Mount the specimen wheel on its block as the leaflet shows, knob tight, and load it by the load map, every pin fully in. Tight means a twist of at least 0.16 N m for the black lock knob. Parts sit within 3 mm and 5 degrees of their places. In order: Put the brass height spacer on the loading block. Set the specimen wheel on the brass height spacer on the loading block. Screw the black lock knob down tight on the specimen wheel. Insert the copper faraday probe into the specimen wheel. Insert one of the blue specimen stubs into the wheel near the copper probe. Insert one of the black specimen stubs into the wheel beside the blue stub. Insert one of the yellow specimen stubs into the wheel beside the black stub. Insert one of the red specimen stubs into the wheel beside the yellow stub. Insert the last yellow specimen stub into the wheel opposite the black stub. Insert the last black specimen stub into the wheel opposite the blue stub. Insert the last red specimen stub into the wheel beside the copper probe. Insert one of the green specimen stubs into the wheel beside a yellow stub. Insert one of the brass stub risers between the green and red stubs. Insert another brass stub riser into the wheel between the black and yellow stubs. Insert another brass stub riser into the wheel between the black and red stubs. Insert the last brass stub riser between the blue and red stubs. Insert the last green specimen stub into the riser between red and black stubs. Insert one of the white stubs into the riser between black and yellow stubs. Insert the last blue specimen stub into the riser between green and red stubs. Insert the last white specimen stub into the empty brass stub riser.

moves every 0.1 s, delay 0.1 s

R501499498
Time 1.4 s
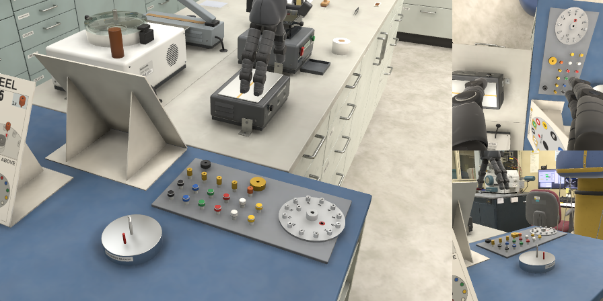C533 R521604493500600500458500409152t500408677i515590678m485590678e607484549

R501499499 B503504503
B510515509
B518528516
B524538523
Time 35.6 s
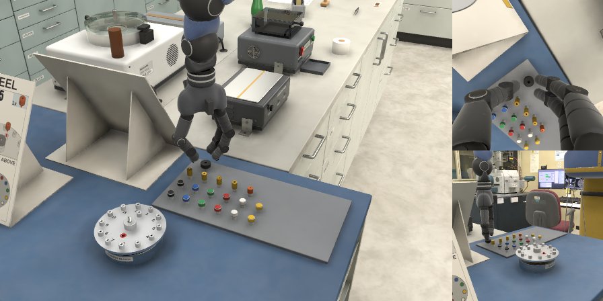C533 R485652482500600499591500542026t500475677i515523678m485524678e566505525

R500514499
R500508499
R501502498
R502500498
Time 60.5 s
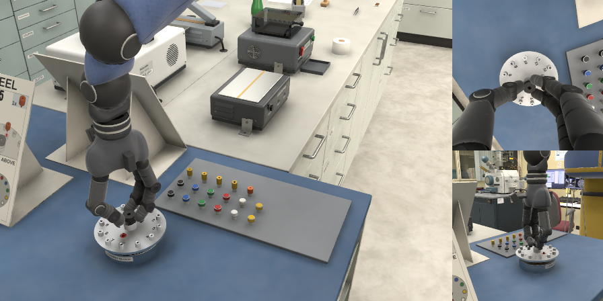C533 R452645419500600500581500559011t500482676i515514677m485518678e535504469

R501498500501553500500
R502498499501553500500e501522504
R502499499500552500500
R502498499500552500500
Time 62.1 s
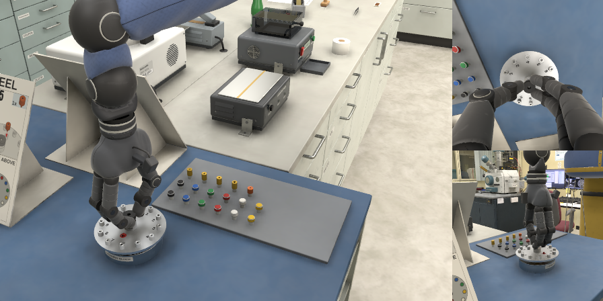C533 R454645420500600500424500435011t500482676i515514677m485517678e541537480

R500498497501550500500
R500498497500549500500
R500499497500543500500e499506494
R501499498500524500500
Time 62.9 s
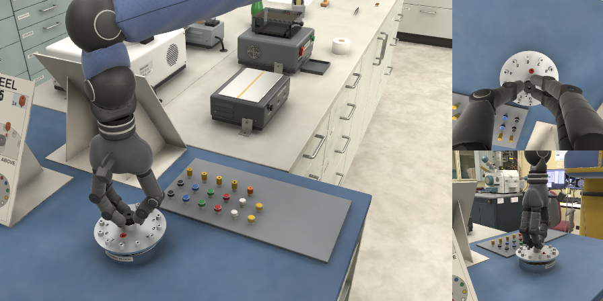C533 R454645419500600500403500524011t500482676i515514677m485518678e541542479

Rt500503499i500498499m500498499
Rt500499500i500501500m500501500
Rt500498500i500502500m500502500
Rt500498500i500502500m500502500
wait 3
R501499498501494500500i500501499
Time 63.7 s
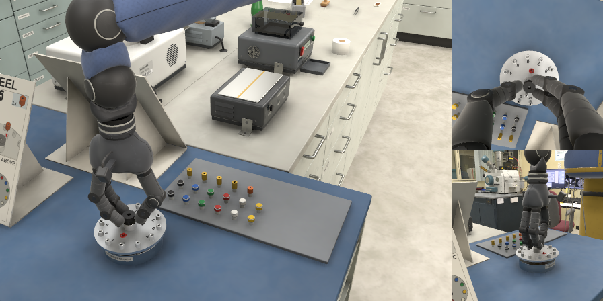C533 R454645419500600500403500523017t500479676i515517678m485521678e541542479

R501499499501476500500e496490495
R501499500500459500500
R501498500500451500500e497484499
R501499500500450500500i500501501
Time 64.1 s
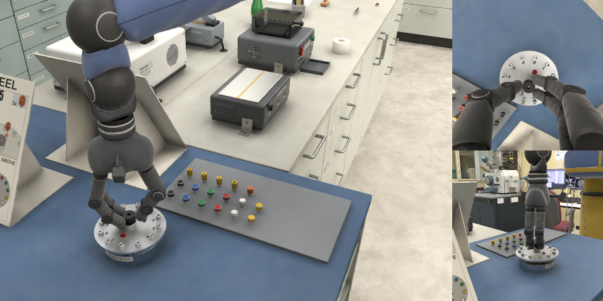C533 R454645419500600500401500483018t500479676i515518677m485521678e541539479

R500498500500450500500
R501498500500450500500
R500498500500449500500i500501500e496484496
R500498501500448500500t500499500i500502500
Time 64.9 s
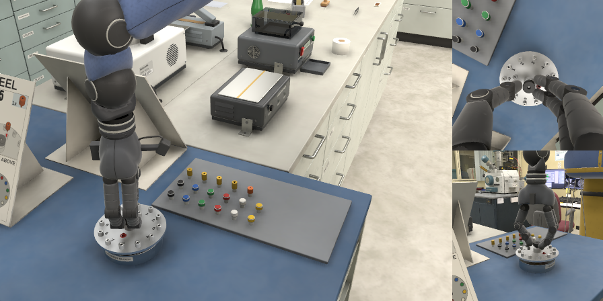C533 R453645420500600500511500401020t500478676i515521678m485521678e538525479

R499498499500447500500
R500498499500448500500m500501500
R500498498500448500500e495484488
R499498498500448500500i500501500
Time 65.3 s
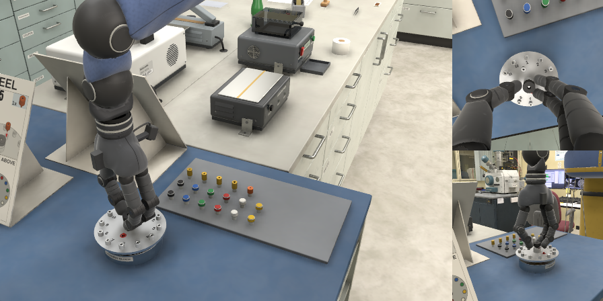C533 R453645420500600500577500437021t500477676i515521678m485521678e537517476

R499499498500448500500e495482484
R500498497499447500500
R501498497499447500500
R501499498500448501500
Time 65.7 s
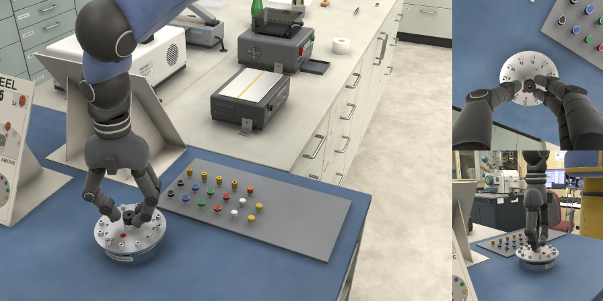C533 R452645419501600500600499509022t500477676i515522678m485522678e535508470

R501498497500448501500e497479482
R501498497500448500500
R501498497500448500500
R501498497500448500500
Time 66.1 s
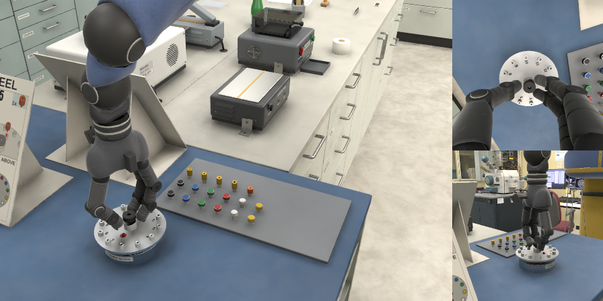C533 R452645419500600500565500576022t500477676i515522678m485522678e534498464

R502499499500448500500
R503498498499448500500
R503498498499448500500
R502498499500451501500e498493485
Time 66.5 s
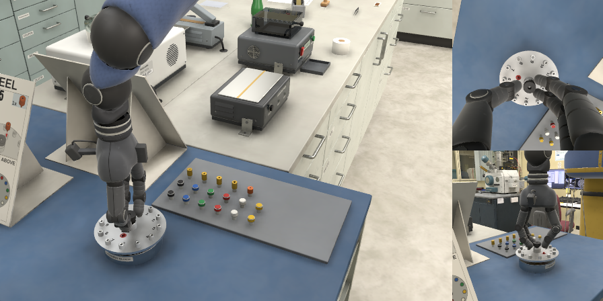C533 R453645418501600500494500600022t500477676i515522678m485522678e534490456

R502498499500467500500
R501499499500486500500
Re499507501
R501499499
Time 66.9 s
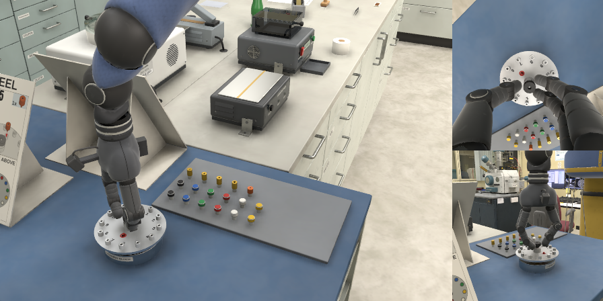C533 R453645418500600500456500590022t500477676i515522678m485522678e534486452

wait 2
Rt500501500i500498500m500497500
Rt500504500i500496500m500495500
Ri500496500m500495500
Rt500504500i500496500m500500499
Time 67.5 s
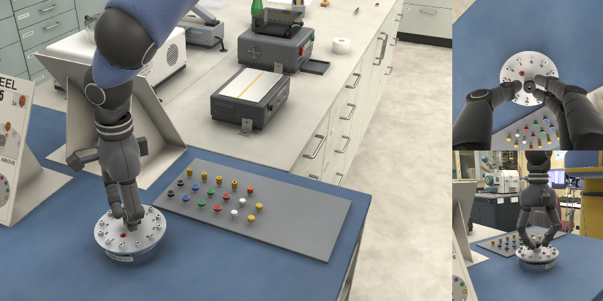C533 R453645418500600500457500590019t500479676i515520678m485520678e534487453

Rt500499500i500496500m500501499
Ri500495500
Ri500495500
Ri500495500
Ri500494499
Ri500493499
Ri500493499
Ri500493499
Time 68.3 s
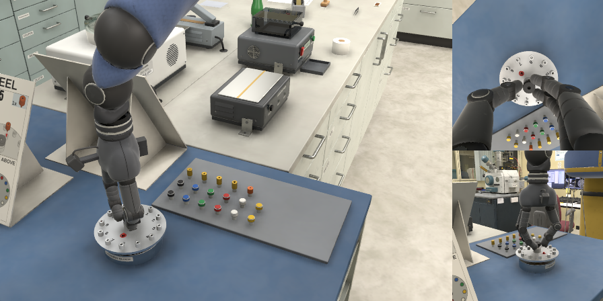C533 R453645419500600500457500590016t500479676i515513679m485521678e534487453

Rt500506498i500493497m500496499
Rt500513495i500488494m500490497
R502499498500501500500t500519492i500483492m500486495
R501499498500517500500e499516510
R501498499500538500500m500487495
R500498500500550500500m500486495
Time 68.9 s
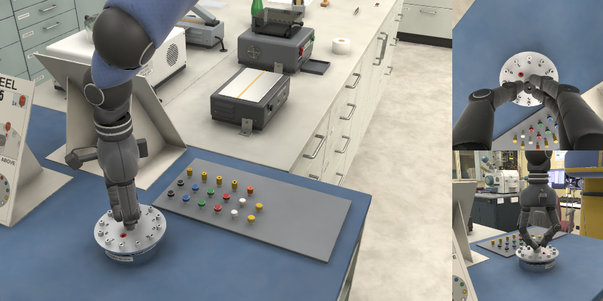C533 R453645418500600500472500596010t500482675i515511678m485519677e534488454

R500499500500553500500
R501498499500553500500t500516493
R501499499500554500500
R501499499500554500500
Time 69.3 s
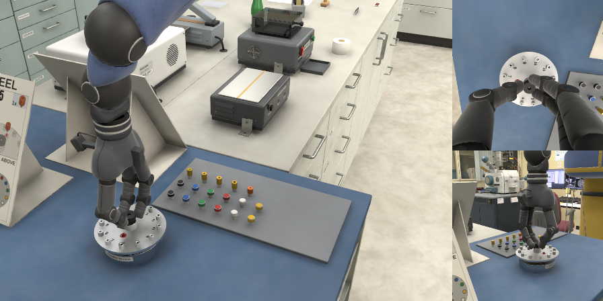C533 R452645419500600500546500589010t500482675i515511678m485519677e534497463

R501498499500553500500
R501499499500553499500
R502499499500553499500
R502498499500553500500
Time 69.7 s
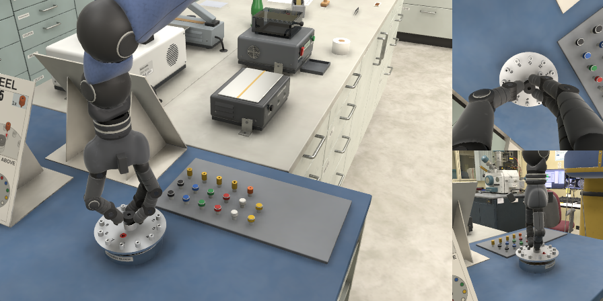C533 R452645420500600500595500532010t500482675i515511678m485519677e535507470

R502499499500554500500e502523507
R502499498500553500500
R502498498500553500500
R501499498500553500500
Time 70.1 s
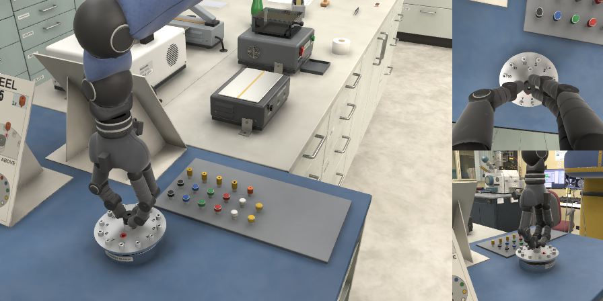C533 R453645420500600499590500456010t500482675i515510678m485519677e537516475

R501499498501553500500
R501498498501553500500
R501499498500553500500e502519501
R501499498500553500500
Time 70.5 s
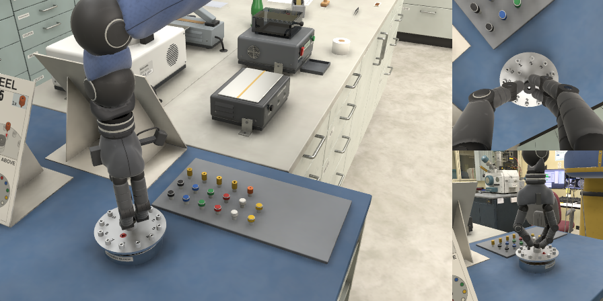C533 R453645420500600500534500406010t500482675i515510678m485519677e538525478

R501498498501553500500
R501499497501553500500
R500499497500551501500
R500498498500551501500i500487494m500486495e502514499
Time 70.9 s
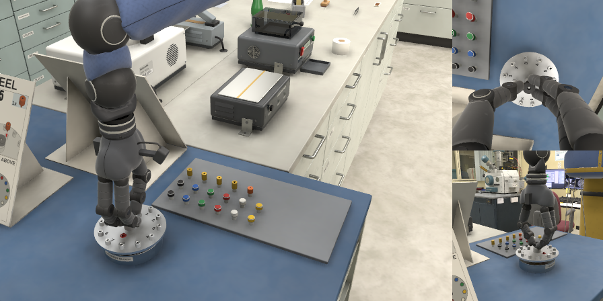C533 R454645420500600500460500409010t500482675i515510678m485519677e540532479

R500498498500551500500
R500499498501551500500
R500499498501551500500
R500499498500551500500
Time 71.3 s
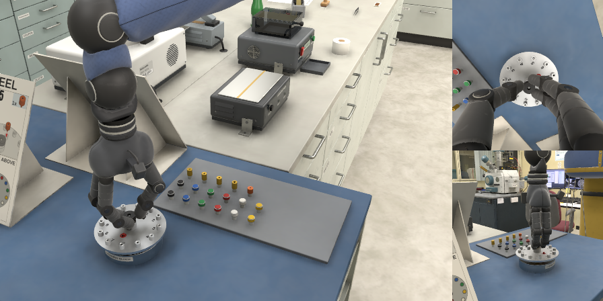C533 R454645419500600500409500459010t500482675i515510678m485519677e541538480

R500499499500551500500e500511494
R500498499500541500500
R501498499501521500500
hold
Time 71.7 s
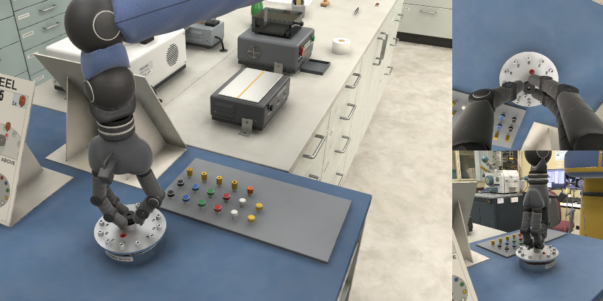C533 R453645419500600500402500522010t500482675i515510678m485519677e541543479

hold
Rt500514495i500490496m500488496
R501499500500500500500t500505498i500496498m500495498
Rt500499500i500501500m500501500
Rt500498500i500502500m500502500
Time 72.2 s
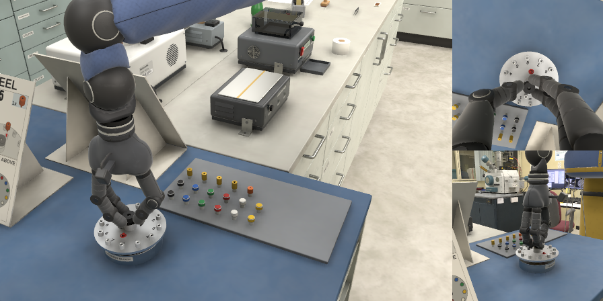C533 R453645419500600500403500524012t500481676i515511678m485519677e541543478

R502499500t500497500i500503500m500503500
Rt500497500i500504500m500504500
Rt500494500i500514499m500507500
Rt500497500i500515499m500504500
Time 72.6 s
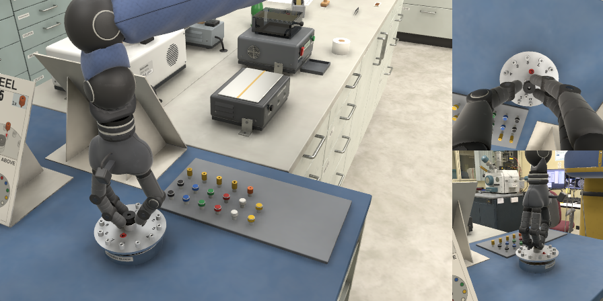C533 R454645419500600500403500524018t500478676i515514678m485522677e541543479

Ri500513499m500500501
Rt500500501i500504500
R501499498500497500500t500499501i500498501e497495496
R501499499500481500500e496486498
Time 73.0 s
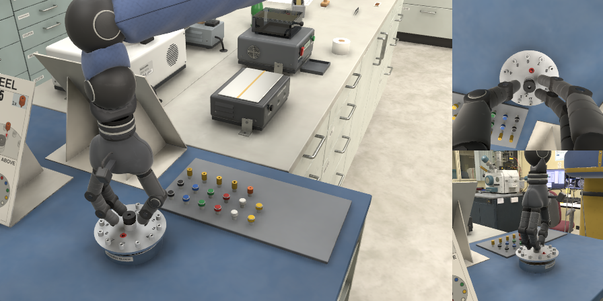C533 R454645419500600500403500524030t500475676i515528677m485525678e542543479

R501498500500462500500
R501497500500453500500
R501498500500451500500
R500498501500450500500
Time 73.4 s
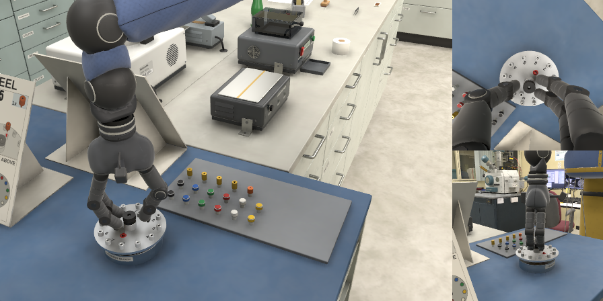C533 R454645419500600500402500479029t500474677i515525678m485524678e540538479

R500498501500450500500e497486497
R500499500500449500500
R500498499500449500500
R500499499500448500500e496485494
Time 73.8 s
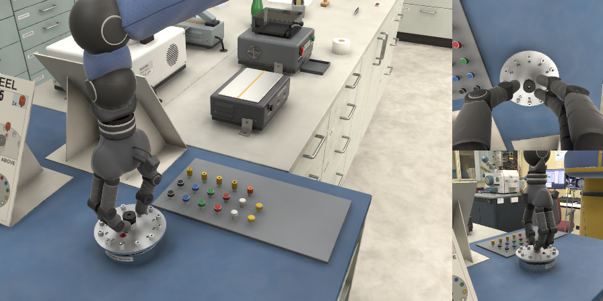C533 R453645420500600500442500418028t500474677i515525678m485524678e539531479

R500498500500448500500
R499498500500448500500
R499499499500447500500e496482491
R499498499500447500500
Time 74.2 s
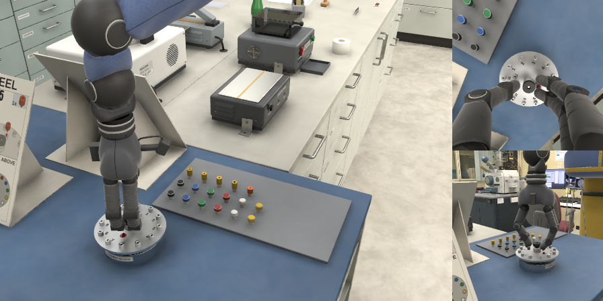C533 R453645420500600500514500401028t500474677i515525678m485524678e538524478

R500498499500447500500
R500498498500448500500
R499498498500448500500
R500498498500447500500e495481486
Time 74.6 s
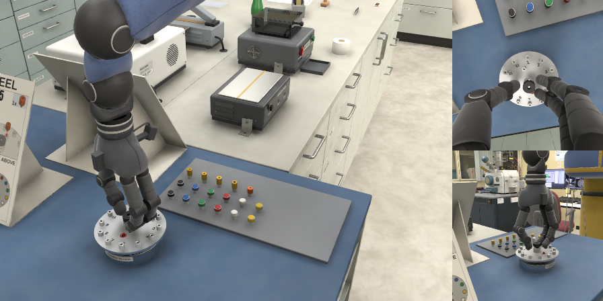C533 R452645420500600500580500439028t500474677i515525678m485524678e537516475

R500498498500448500500
R500498497500448500500
R500499497500447500500
R501498497500447500500
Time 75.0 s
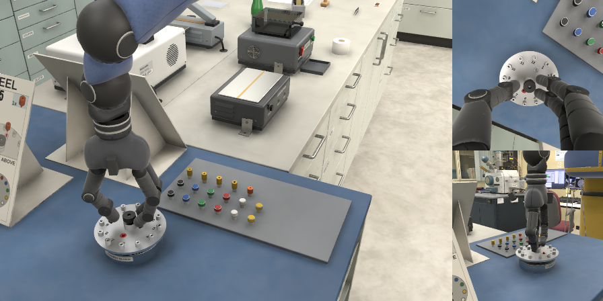C533 R452645419500600500599500512028t500474677i515525678m485524678e535507470

R501498497499448500500e497481482
R501498498499448500500
R502498498500448500500
R502498498500447501500
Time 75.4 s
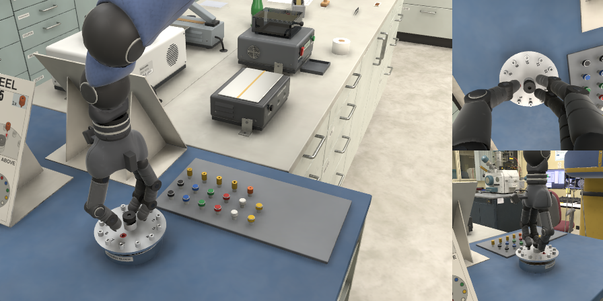C533 R452645419501600500563500578028t500474677i515525678m485524678e534497463

R502499497500448501500
R503499498500448500500
R503498498500449500500e499490483
R502498499499461500500e499498492
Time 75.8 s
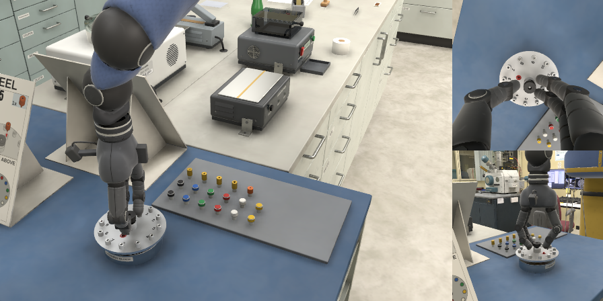C533 R453645418500600500491500600028t500474677i515525678m485524678e534489454

R501498499500480500500
R501499500
R501499499500500500500
hold
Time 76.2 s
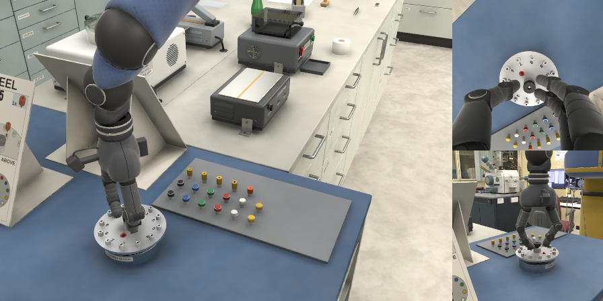C533 R453645418500600500456500590028t500474677i515525678m485524678e534486452

hold
Rt500506500i500494500m500494500
hold
Rt500506500i500494500m500494500
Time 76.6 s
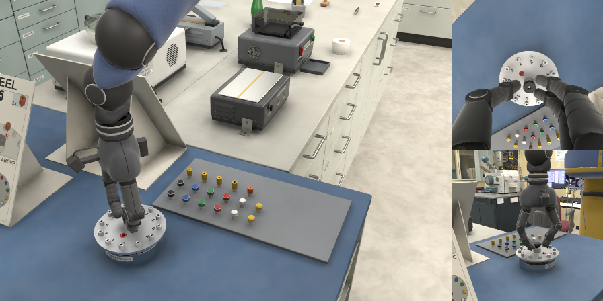C533 R453645418500600500456500590023t500477677i515522678m485522679e534487452

Rt500506500i500494500m500499500
Rt500506500i500494500m500499499
Rt500500499i500498499
Rt500510496i500493497m500489497
Rt500517492i500487494m500483494
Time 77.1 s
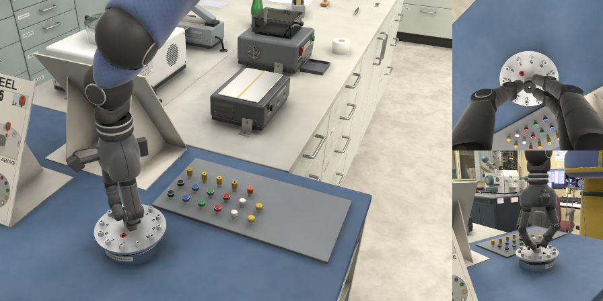C533 R453645418500600500457500590016t500481678i515517679m485521679e534487452

R500499498500511500500t500519492i500486495m500483494e499518513
R500499498500532500500t500519492i500488495e500538533
R500498500500547500500t500519491i500488495m500481493e502550541
R500498501500553500500t500521490i500486494m500478491
